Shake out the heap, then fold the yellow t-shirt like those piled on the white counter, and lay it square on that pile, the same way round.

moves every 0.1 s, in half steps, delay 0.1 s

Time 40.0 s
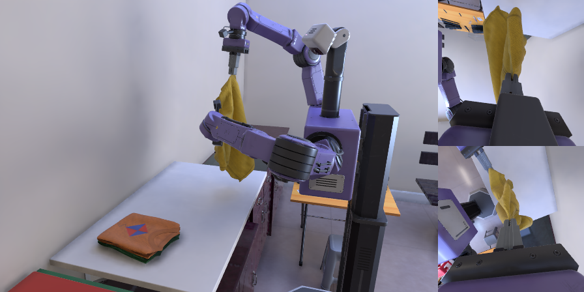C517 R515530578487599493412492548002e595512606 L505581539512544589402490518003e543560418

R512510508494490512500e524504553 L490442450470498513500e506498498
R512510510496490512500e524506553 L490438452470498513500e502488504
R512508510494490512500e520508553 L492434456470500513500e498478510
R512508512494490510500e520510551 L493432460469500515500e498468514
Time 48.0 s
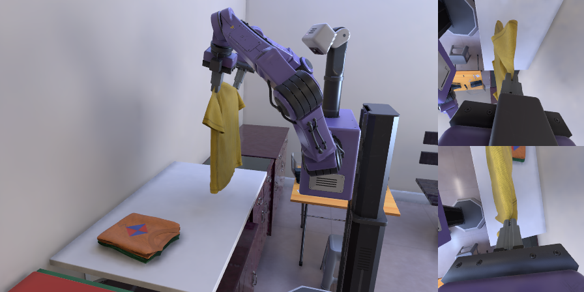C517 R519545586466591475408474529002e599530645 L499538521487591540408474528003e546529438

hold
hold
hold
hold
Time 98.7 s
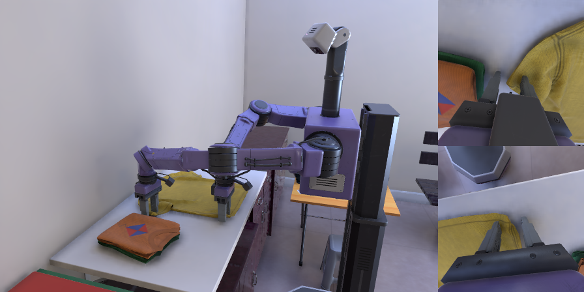C517 R507652514500600500470500404044e542570585 L438652520500600500546500589044e505581472

R502504506500500500485 L502504504500500500485
R502502508 L502504506
R502502506500500500492 L502504506498500500492
R502502508 L504504508
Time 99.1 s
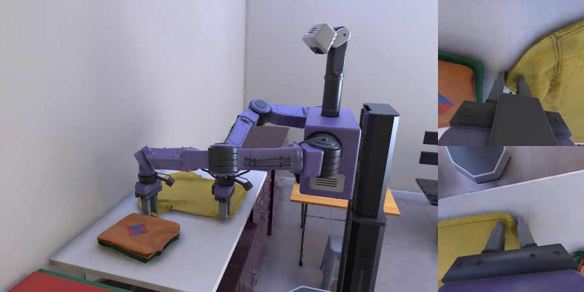C517 R507652515499600500471500404021e542570586 L438652521500600500546500589021e505580472

R502504508500500500493 L504504508498500500493
R500502508 L504504508
R500502508500500500494 L504504508500500500494
R502502508 L504504508
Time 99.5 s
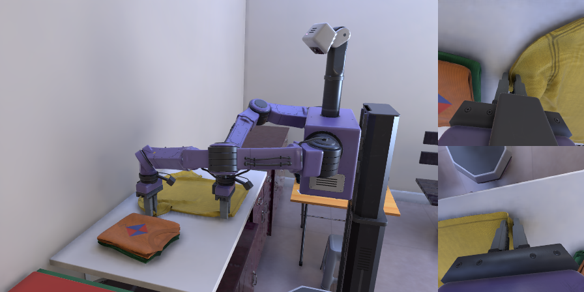C517 R507652516499600500470500404007e542569587 L439652522500600499546501589006e505580473

R502504508500500500495 L502504506500500500495
R502504508 L502504506
R502504508 L502504506
L502504506
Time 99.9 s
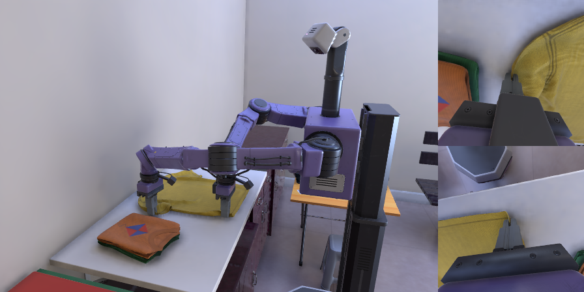C517 R508652517499600500470500404003e542569588 L440652523500600499546501589003e505580473

hold
hold
hold
R500496502 L500488502
R500488504 L500472506
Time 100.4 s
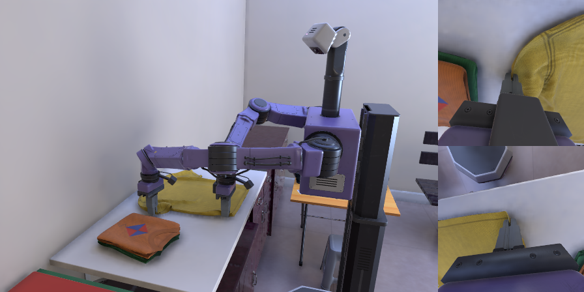C517 R508652517499600500470500404003e542569589 L440652523500600499546501589003e505580473

R502480506 L502458510
R502476506 L503450516
R504474508498500500500 L507450522e502482506
R504476508496500500500 L509452528498498502500
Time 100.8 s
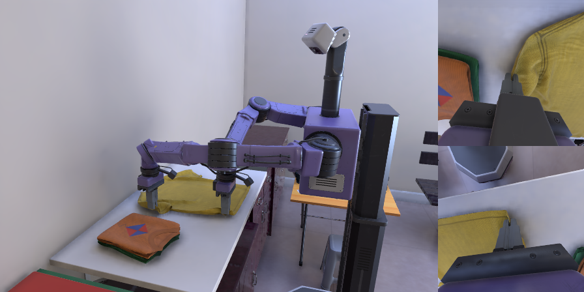C517 R508648518499600500470500404003e542567590 L440645525500600499546501589003e505576474

R506478512488500502500 L511456534496496506500
R505478514482500503500 L511460538494492508500
R505480516478500507500e504488564 L512462542494490512500
R507482516476500507500 L514466547494490512500
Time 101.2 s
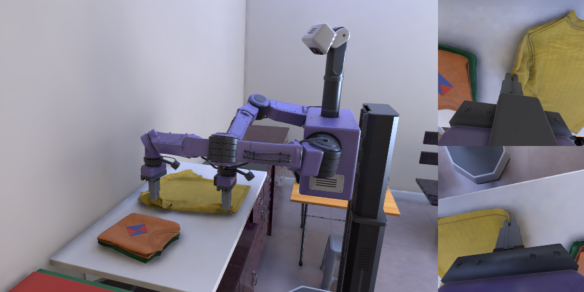C517 R509645520498600492471492405003e543565598 L442638531496600497543505590003e505573476

R505484518476500507500 L516472551494490512500
R507486518476500507500 L516476553492488512500
R507490520476500507500 L516482557492488512500
R507492520476500507500 L516486559492488514500
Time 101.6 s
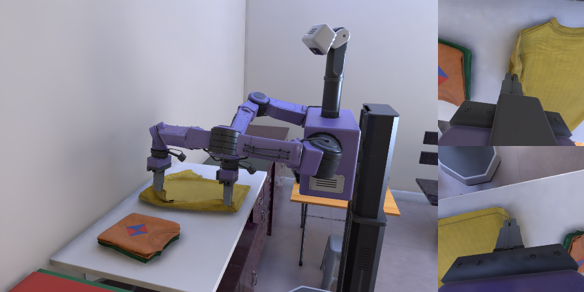C517 R510643523493598479471478407003e544565609 L444634539490599492537511592003e506569482

R507494520476500507500 L516492559492488514500e506492548
R507496520476500507500 L518496559494488514500e504498548
R507498520476500507500 L516502559494488514500
R507500520476500507500 L516506557494490514500
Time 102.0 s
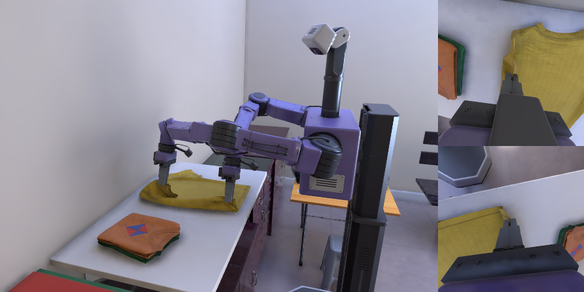C517 R511642526489594467472465411003e546567620 L447633549483598487529517594003e507568490

R507504520476500507500 L516514555492490514500
R507506518476500507500 L516516553492490512500
R505508516476500507500 L514522549492488512500
R505508514476500507500 L512526544494488512500
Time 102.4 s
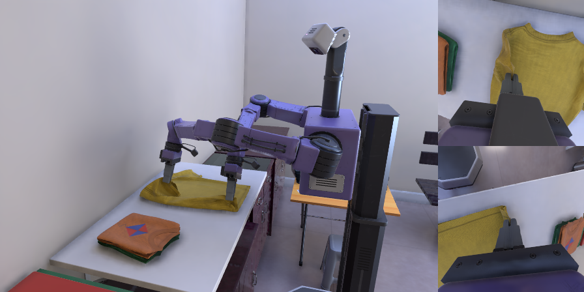C517 R512643529486588454474452416003e550572629 L450636557478596482523523595003e509569499

R505510514476500507500 L511530538494488514500
R506512512476500507500 L511532534494488514500
R504514510476500507500 L509534528492488514500
R504514508476500507500 L507538524492488514500
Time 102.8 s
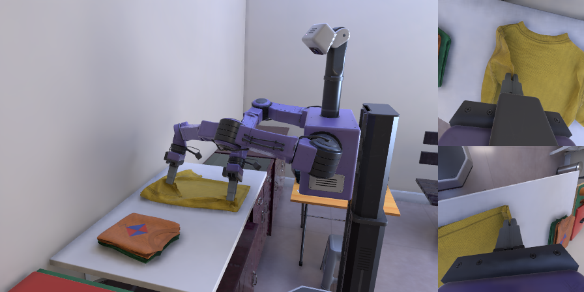C517 R513644531482580443476440423003e554578637 L451641563472593477514528595003e512572507

R502516506476500507500 L505540516492490514500
R502514504476500507500 L502540512494490512500
R500512502482500505500 L502530506496492508500
hold
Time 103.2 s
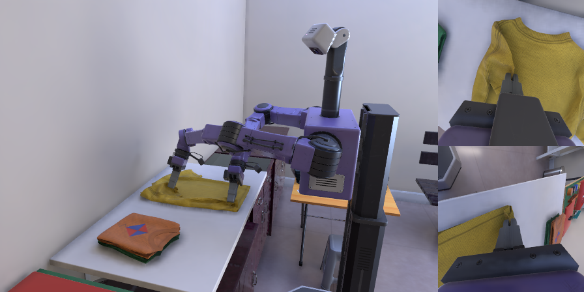C517 R513647532479572433479430432003e558584642 L452647565468590471507533594003e514576513

L500504500498498502500
hold
hold
hold
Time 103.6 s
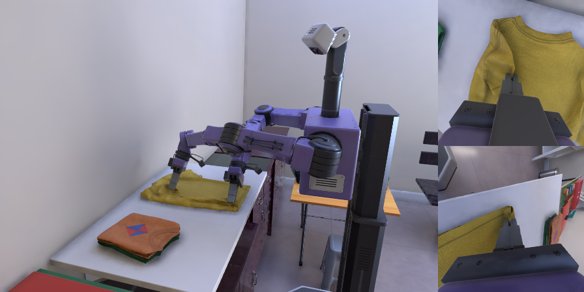C517 R513647532479570432479429433003e558585643 L452648565468590470506533594003e514577514

R502500502 L498498508504500502500
L496496514506502504500e498502496
R504500502 L493494520510502506500
R502500504 L493494522510502506500
R502500504 L491496522510502506500
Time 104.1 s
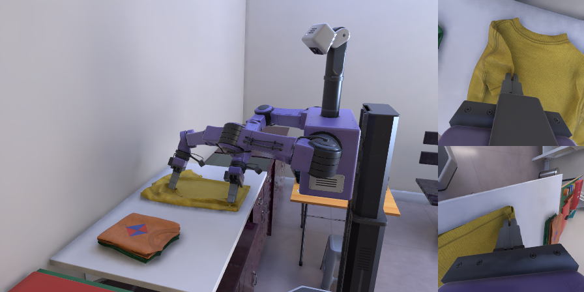C517 R513647532479570432479429433003e559585643 L451647567466590473506530595003e514577514

R502500504 L493498522510502504500
R504500504 L493500522508502504500
L493502520
R502502504 L493502520
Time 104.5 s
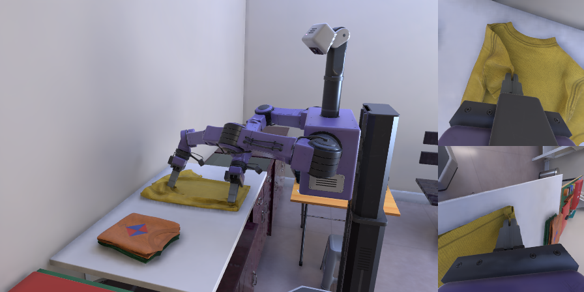C517 R514647533479570432479429433003e559585644 L450647571463590478506526596003e515577515

R502502504 L493504520
R502502504 L493506520
L493508518
R502500502 L496506514
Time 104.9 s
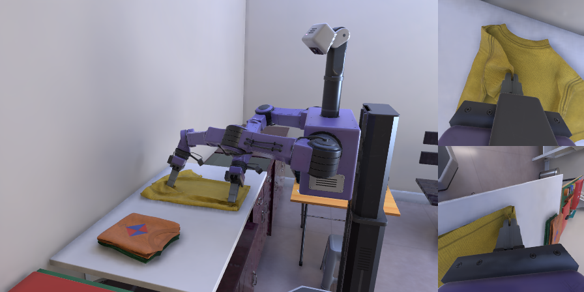C517 R514647534479570432479429433003e559585644 L449647574463590479506525597003e518581519

hold
hold
L500500500
hold
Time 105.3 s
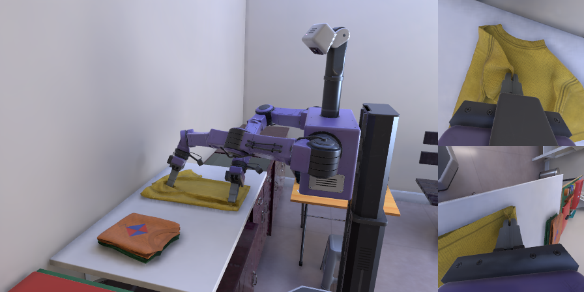C517 R514647534479571432479429433003e560585644 L448648575463590479506525597003e519583521

hold
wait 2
R500498500500500500510 L500500500500500500510
R500498500500500500511 L500498500500500500513
R500496502 L502498502
